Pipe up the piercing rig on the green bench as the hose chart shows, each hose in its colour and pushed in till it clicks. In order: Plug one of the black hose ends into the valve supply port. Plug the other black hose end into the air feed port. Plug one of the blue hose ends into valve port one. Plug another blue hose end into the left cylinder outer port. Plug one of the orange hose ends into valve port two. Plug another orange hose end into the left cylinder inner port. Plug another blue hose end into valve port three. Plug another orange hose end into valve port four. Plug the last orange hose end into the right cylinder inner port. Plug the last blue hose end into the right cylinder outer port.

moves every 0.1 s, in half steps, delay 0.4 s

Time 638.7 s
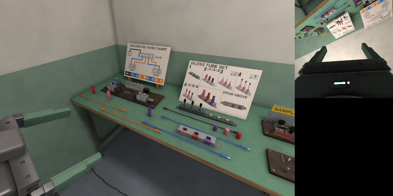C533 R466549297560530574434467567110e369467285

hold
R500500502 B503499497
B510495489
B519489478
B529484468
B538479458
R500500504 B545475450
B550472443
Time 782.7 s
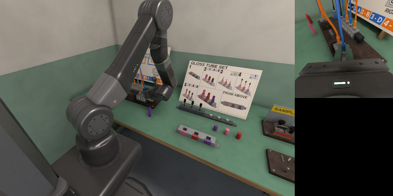C533 R492620455450541577584500555011e507503397

R498506500
R498500498
R498498498
R500496498
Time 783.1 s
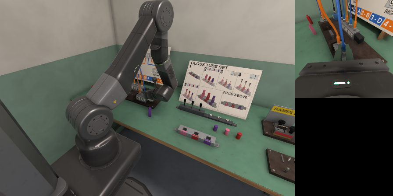C533 R492620455450540577584499555011e508504397

hold
hold
R498498498
hold
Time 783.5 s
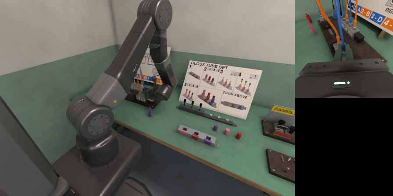C533 R492620455451543576584500555011e506502396

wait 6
R498498498500500500512
hold
hold
hold
R500500498
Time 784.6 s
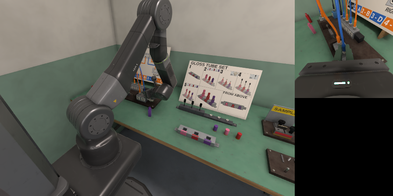C533 R492620455451543576584500554011e506502396

R505496490
R513490477
R523482458
R533476444494500500500
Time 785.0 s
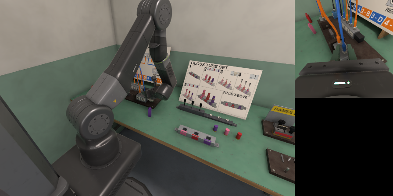C533 R492619455451543576584500555023e506502396

R530470434474500500500
R526464432456504499500
R534460430445510493500
R546458427441516488533
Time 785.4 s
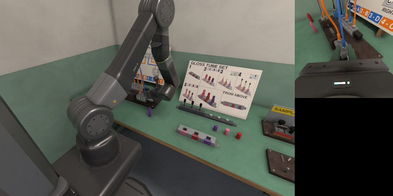C533 R496617449451543575584500554023e507500392

R558456428445522481500
R558458434454526477540
R541462453464532472540
R524466472472534468540
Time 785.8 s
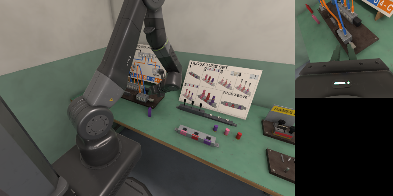C533 R506608432458571557588516545023e493482377

R509474487482526473540
R502484496491518483525
hold
R500498500
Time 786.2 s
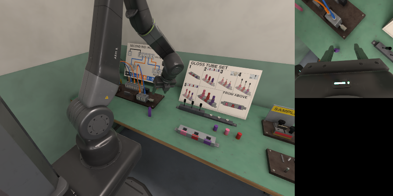C533 R515601422481589542597510524075e481474368

hold
hold
hold
hold
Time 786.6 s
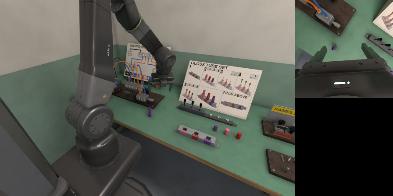C533 R516598421495593538599500512110e471471364

R498500500
hold
hold
R498500498
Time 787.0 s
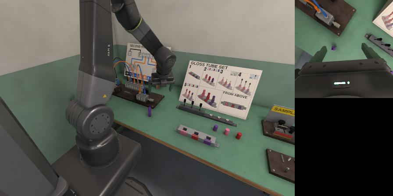C533 R516598421495593538599500513110e471471364

hold
hold
hold
hold
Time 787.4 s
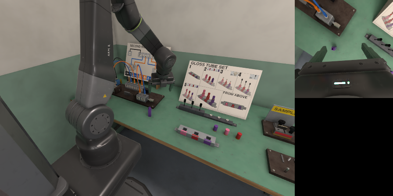C533 R516598421495593538599500513110e471471365

done
